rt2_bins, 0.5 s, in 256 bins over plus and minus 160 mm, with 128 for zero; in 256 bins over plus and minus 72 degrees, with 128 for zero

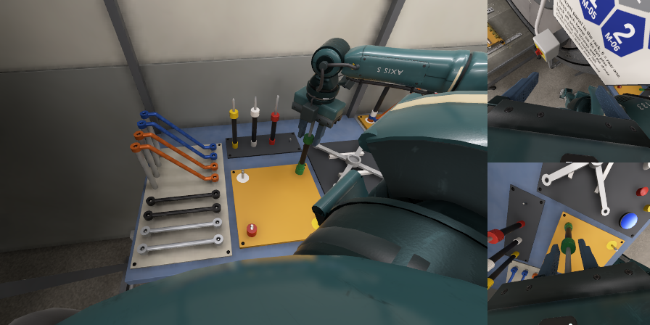R 312 -489 154, 0 0 -100, -100 -5 0, 36. L 108 322 525, 54 -2 -84, 9 -99 8, 110. Base. Head -42 48. Camera 88 -53 561, 50 -45 -74, -67 -74 0

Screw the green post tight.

0 128 128 128 129 129 234 170 128 128 128 128 128 128 0 128 128 128 128 128
